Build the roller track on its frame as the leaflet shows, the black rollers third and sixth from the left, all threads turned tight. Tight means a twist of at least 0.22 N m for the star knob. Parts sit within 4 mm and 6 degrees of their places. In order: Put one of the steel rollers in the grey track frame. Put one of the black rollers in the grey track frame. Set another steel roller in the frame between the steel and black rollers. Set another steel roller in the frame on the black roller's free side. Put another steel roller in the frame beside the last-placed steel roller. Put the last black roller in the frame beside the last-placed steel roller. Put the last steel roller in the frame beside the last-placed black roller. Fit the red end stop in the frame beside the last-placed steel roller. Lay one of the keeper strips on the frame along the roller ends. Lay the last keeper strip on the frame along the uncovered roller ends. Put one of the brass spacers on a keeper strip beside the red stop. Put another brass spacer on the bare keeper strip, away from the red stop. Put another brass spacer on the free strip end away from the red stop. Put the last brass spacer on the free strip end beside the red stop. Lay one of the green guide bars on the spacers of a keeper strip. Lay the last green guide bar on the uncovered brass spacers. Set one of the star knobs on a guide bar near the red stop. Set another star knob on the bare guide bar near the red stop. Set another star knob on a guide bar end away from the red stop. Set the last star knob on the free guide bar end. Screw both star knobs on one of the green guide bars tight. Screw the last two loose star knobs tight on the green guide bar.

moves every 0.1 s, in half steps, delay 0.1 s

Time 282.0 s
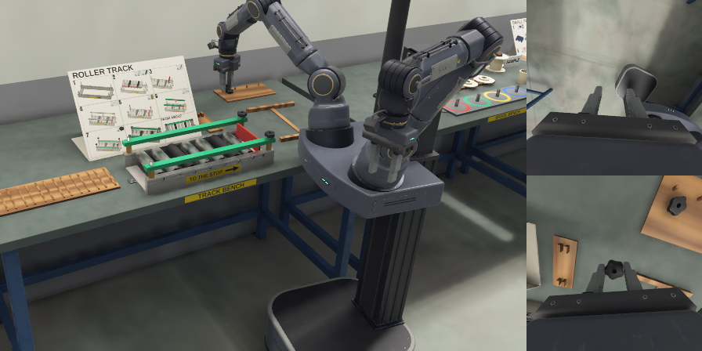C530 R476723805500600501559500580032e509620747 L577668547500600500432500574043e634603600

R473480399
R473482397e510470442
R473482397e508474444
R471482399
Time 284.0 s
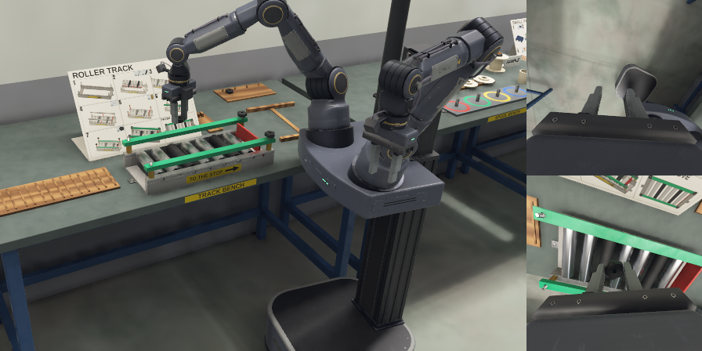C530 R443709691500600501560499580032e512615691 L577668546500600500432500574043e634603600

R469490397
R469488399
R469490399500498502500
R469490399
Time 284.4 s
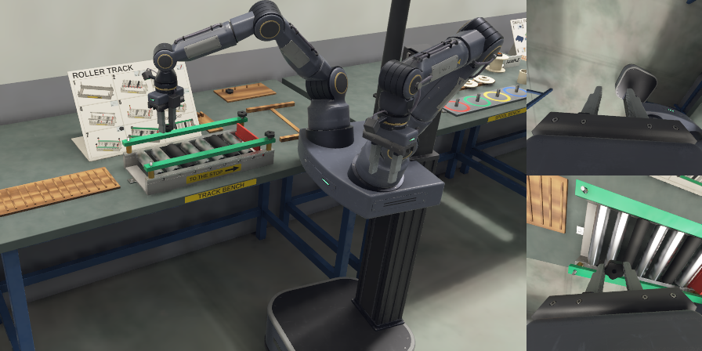C530 R436706668500600500559499580032e508624681 L577668546500600500432500574043e634603600

R469490405
R474492421
R482494443
R493494472
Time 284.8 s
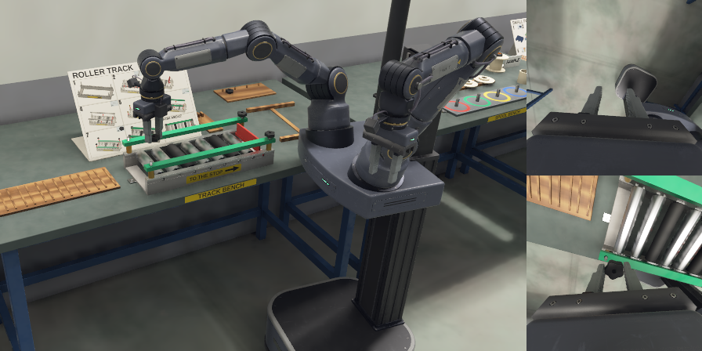C530 R430705650500600501559499581032e503634675 L577668546500600501432500574043e634603600

hold
R502498502
hold
hold
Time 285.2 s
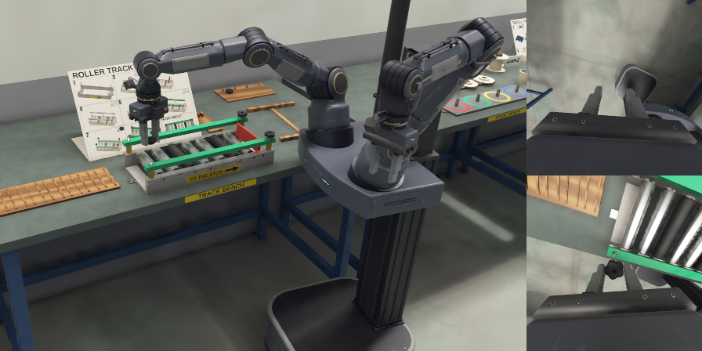C530 R429705646500600500559500581032e502637674 L577668546500600501432500574043e634603600

hold
R500500504
R500500506
R502500506
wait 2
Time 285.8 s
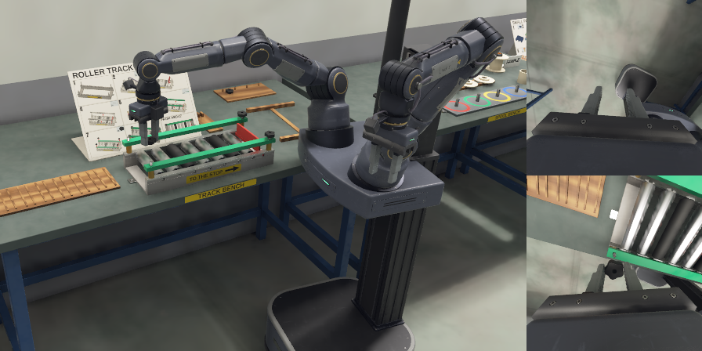C530 R429705647500600500559500581032e502637674 L577668546500600501432500574043e634603600

hold
R502520502
R502542502
R502552502
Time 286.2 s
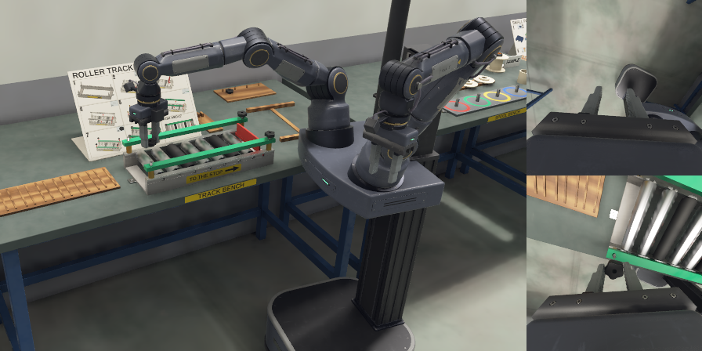C530 R429708646500600500559500581032e502638674 L577668546500600501432500574043e634603600

R500550502
R502542502
R502528502
R502520504
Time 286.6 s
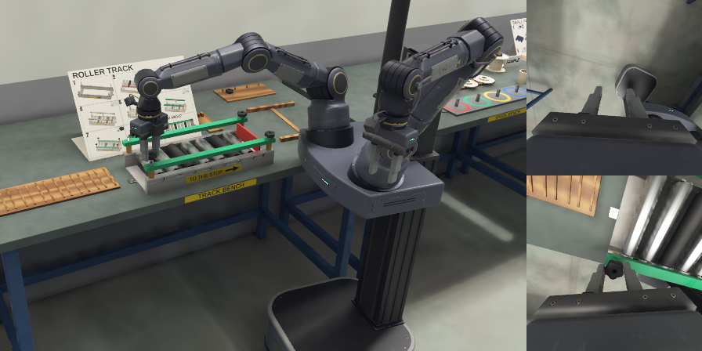C530 R429719646500600500559500581032e501641673 L577668546500600501432500574043e634603600

R502518504
R502510502
hold
hold
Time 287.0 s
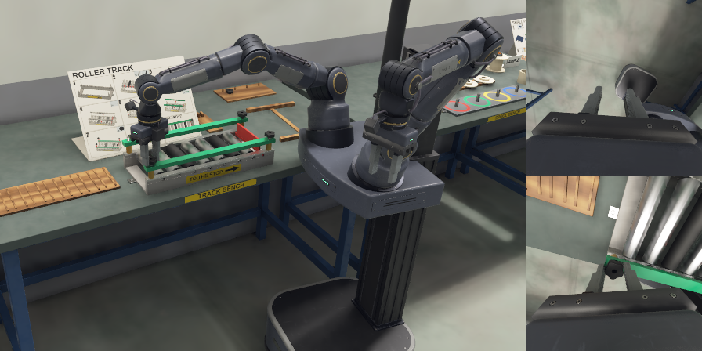C530 R429722646500600500559500581032e500642672 L577668546500600501432500574043e634603600

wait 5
R502496502500500500511
hold
hold
hold
R502498502
Re500508494
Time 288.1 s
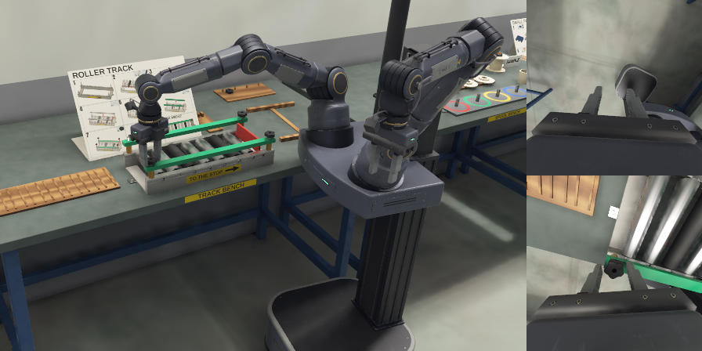C530 R429721646500600500559500581043e500642672 L577668546500600501432500574043e634603600

R502486504
R502460506
R507442524
R518444555500502500500
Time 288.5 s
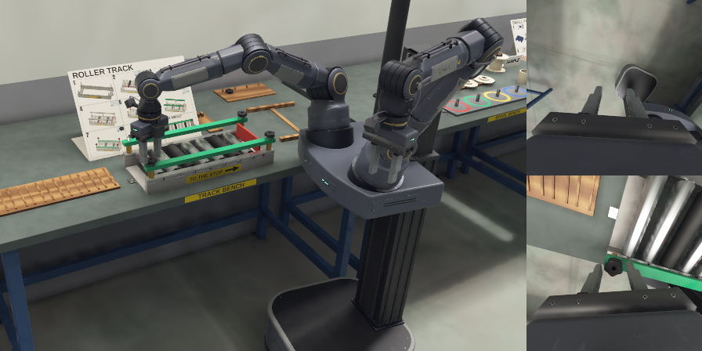C530 R429718647500600500559500581043e501641672 L577668546500600501432500574043e634603600

R530456583500506500500
R533474599500506500500
R535488603500506500500
R533496603500506498500
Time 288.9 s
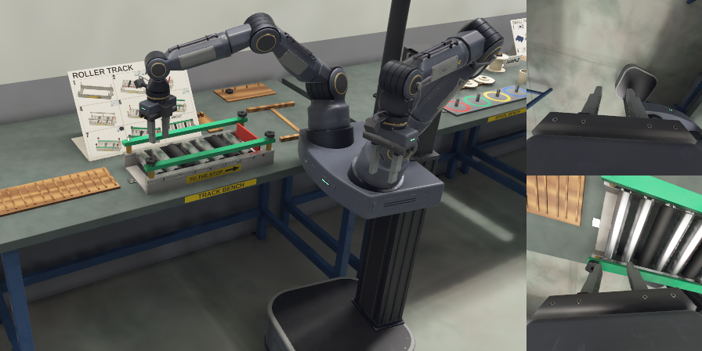C530 R435708665499600500562500579043e509623682 L577668546500600501432500574043e634603600

R533500603500506498500e519460539
R535506603500506500500
R537508603500506500500
R535508603500506500500
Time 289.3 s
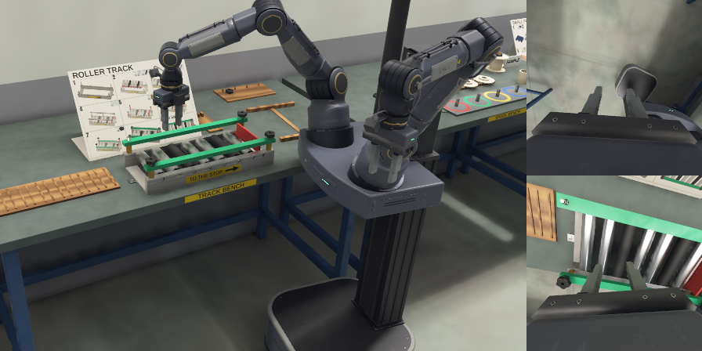C530 R443709687500600500565500576043e513614692 L577668546500600501432500574043e634603600

R533510605502506500500
R535512605502506500500
R535510601500506500500
R533510599500506500500
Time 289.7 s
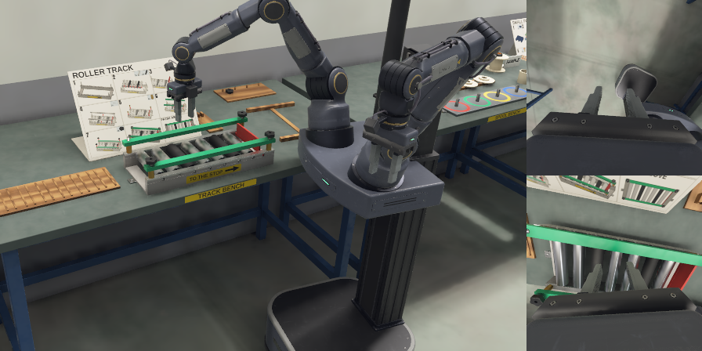C530 R450712710500600500569500573043e515609702 L577668546500600501432500574043e634603600

R533510603500506500500
R533510603500506498500
R533512603
R533512601502504500500
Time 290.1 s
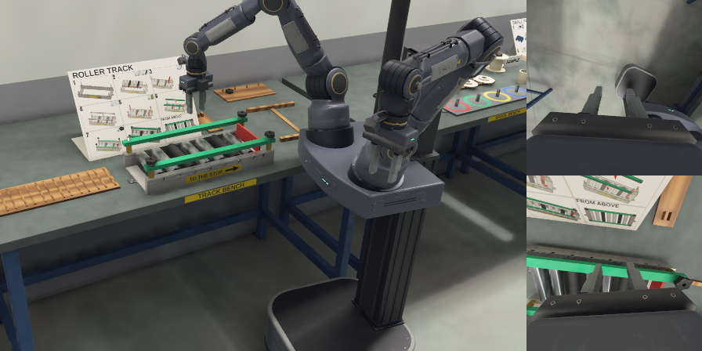C530 R457714732500600500572500570043e515608714 L577668546500600501432500574043e634603600

R533512601502506500500e497502538
R533512601500506500500e493506540
R531512601500504500500e493510544
R531512603500504500500e491512546
